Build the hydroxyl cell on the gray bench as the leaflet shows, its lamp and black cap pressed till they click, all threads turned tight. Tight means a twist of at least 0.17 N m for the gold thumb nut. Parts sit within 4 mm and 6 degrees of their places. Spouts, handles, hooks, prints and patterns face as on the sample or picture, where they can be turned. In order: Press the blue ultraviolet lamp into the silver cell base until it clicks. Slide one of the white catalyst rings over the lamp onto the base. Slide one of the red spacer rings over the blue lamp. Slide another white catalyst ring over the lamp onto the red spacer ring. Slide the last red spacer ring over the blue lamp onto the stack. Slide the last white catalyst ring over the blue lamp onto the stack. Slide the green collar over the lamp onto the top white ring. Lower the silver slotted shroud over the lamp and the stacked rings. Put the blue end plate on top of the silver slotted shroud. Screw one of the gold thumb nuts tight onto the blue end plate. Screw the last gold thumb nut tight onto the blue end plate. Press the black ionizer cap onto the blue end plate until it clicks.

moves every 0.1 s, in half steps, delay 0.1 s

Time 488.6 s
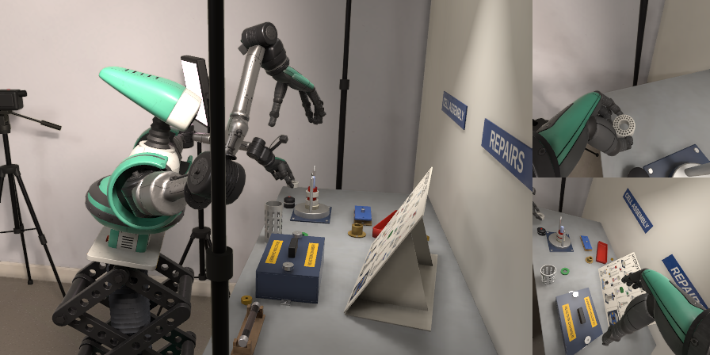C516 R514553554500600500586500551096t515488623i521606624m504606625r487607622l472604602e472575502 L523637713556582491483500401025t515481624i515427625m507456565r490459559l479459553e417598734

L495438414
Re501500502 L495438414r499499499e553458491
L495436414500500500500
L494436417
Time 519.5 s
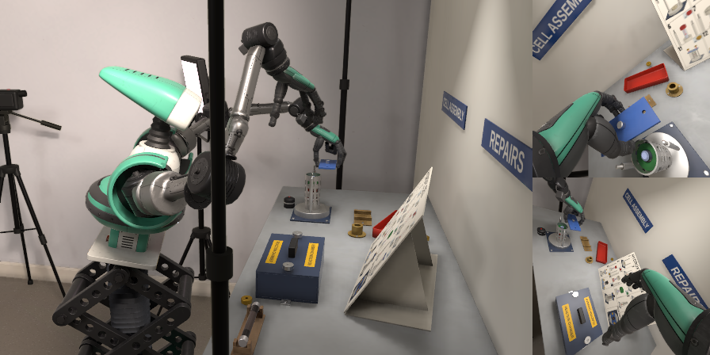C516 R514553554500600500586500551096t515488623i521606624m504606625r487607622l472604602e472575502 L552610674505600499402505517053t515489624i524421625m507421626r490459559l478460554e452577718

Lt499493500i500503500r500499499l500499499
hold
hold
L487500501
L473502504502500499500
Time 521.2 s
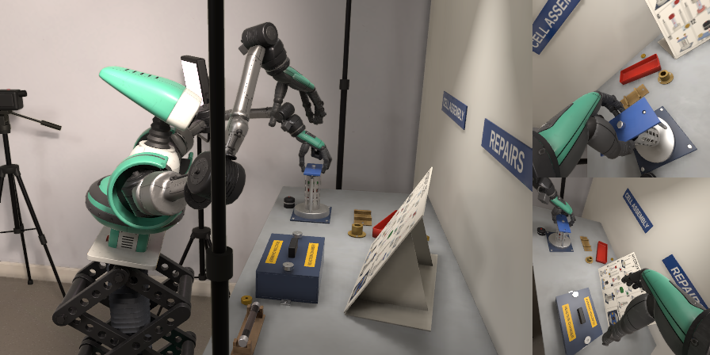C516 R514553554500600500586500551096t515488623i521606624m504606625r487607622l472604602e472575502 L540615677505600503402504517053t515489624i524421625m507421626r490458558l478459553e442581725

L499496498502500499500
hold
hold
L500506500
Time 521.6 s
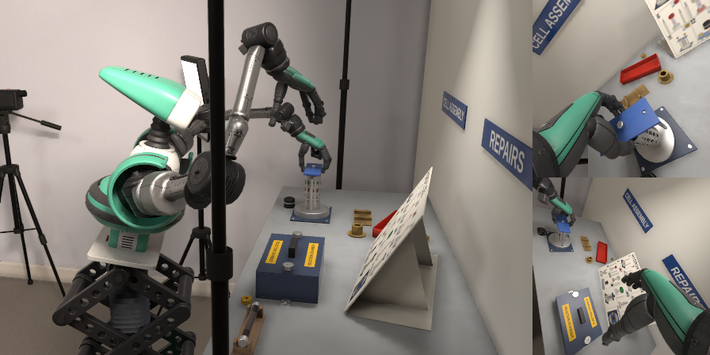C516 R514553554500600500586500551096t515488623i521606624m504606625r487607622l472604602e472575502 L540615677505600504402504517053t515489624i524421625m507421626r490458558l478459553e442581725

L500514500e495500503
L498518501e498502501
L498514501e498502501
L498510501e496500502
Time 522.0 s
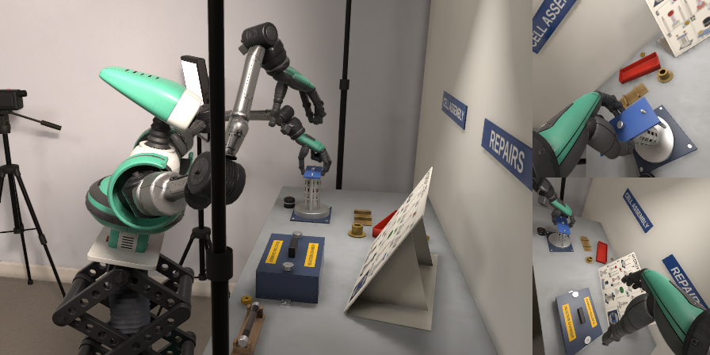C516 R514553554500600500586500551096t515488623i521606624m504606625r487607622l472604602e472575502 L540619677505600504402504517053t515489624i524421625m507421626r490458558l478459553e442581725

Le498500501
hold
hold
hold
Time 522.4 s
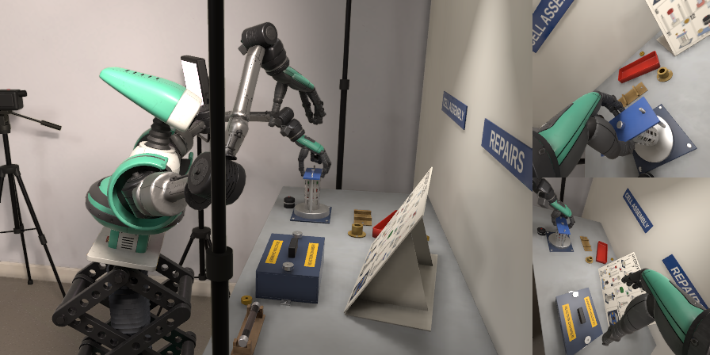C516 R514553554500600500586500551096t515488623i521606624m504606625r487607622l472604602e472575502 L539619677505600504402504517053t515489624i524421625m507421626r490458558l478459553e442581725

hold
Lt500497500i500502500m500502499
L500500500500498500500t500499500i500501500m500501500
Lt500501500i500499500m500499500
L499496498500502500500t500501500i500498500m500498500
L499482498t500502500i500497500m500497500
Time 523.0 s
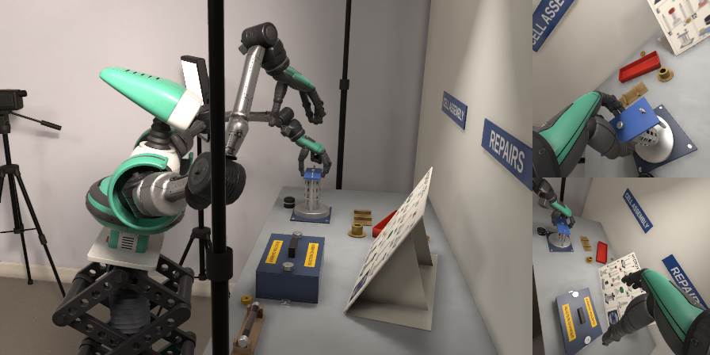C516 R514553554500600500586500551096t515488623i521606624m504606625r487607622l472604602e472575502 L540619677505600504402504517056t515491624i524420625m507420626r490458558l478459553e442581725

L500466500t500503500i500497500m500497500
L500446500t500505500i500494500m500493500r500500502l500501502
L500434500t500503500m500495500r500502503l501502503
L500438500t500501500r500503504l500501502
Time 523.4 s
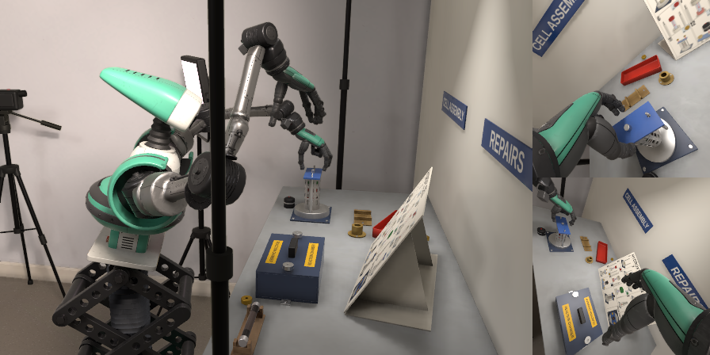C516 R514553554500600500586500551096t515488623i521606624m504606625r487607622l472604602e472575502 L540610677505600503402505517066t515495624i524414625m507413626r490459560l478460555e443579724

L500454500t500499500r500502503l500500502
L499476498r500500502l500500502e500488496
Lr500500502e498488496
Lr500500502l501500502
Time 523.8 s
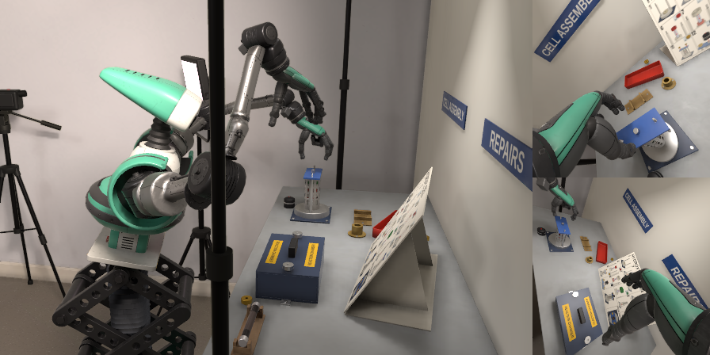C516 R514553554500600500586500551096t515488623i521606624m504606625r487607622l472604602e472575502 L540604677505600503402504517066t515494624i524413625m507413626r490461563l478460557e443577723

Lr500500502
Lr500499501l501500502
Lr500499501
hold
B500501494
B499504484
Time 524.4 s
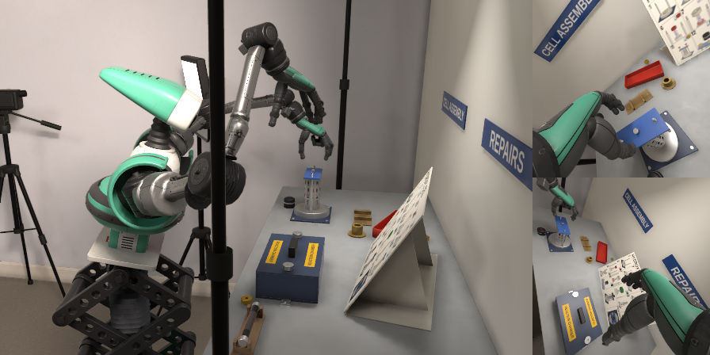C516 R514553554500600500586500551096t515488623i521606624m504606625r487607622l472604602e472575502 L540604677505600503402505517066t515494624i524413625m507413626r490460566l479461559e443576723

B498508471
B498511460
B498513449
B498516440
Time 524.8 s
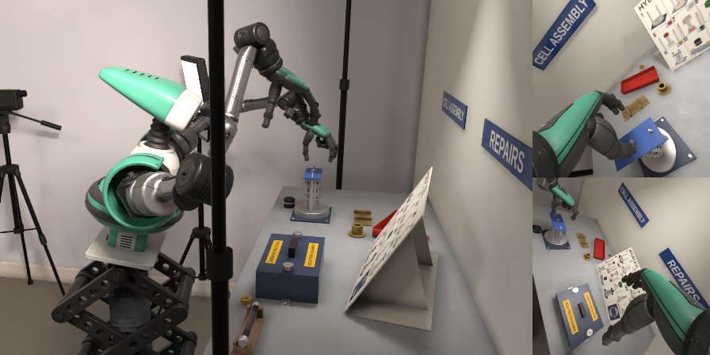C516 R508553548500600500590500543096t515488623i521606624m504606625r487607622l472604602e459575499 L544604667506600503404505526066t515494624i524413625m507413626r490460566l479461559e454576722

B497518431
B497520425
B497520420
B498522417
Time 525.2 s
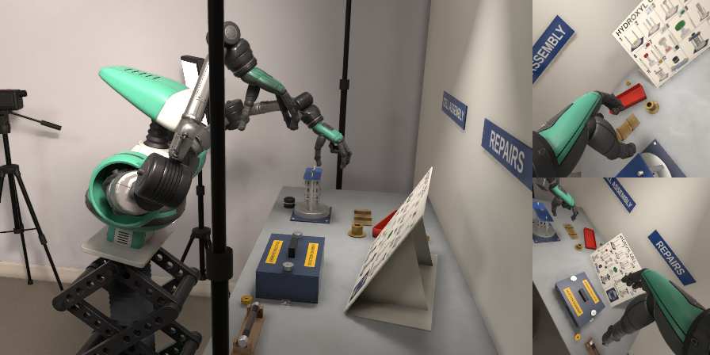C516 R496553536500600500596500527096t515488623i521606624m504606625r487607622l472604602e442575497 L552604648506600502409504542066t515494624i524413625m507413626r490460566l479461559e470576718

B498522415
B497522416
L501500502 B497520420
B497520424
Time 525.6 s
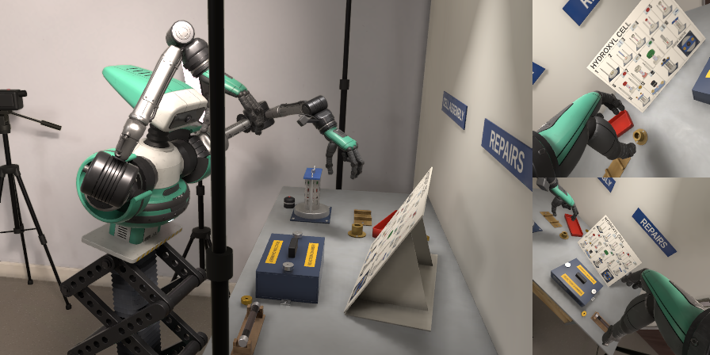C516 R473553523500600500600500501096t515488623i521606624m504606625r487607622l472604602e407575500 L557604617506600500423504564066t515494624i524413625m507413626r490460566l479461559e498576703

B498518430
B498516437
B498514447
B498511458
